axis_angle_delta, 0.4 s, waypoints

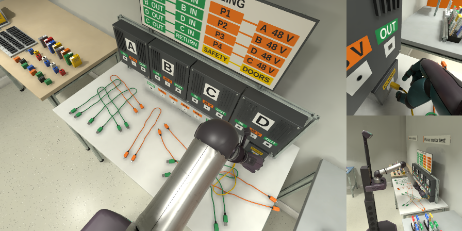R 696 -135 868, 53 5 -85, 8 -100 0, 17, tips 15 25 124, 15 69 125, 7 44 68, -10 41 60, -22 40 55. Base. Camera 157 -41 1760, 46 32 -83, 60 -80 3

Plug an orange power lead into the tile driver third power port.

position: -6.6 -0.8 2.2; rotation: 0.00 -0.04 -1.00 8.6; gripper: 1.4; thumb: 0.0 0.1 0.0; index: 0.0 -0.1 0.0; middle: 0.0 0.0 0.6; ring: 0.0 0.1 0.4; little: 0.1 -0.1 0.4
base: 0.0 0.0 0.0
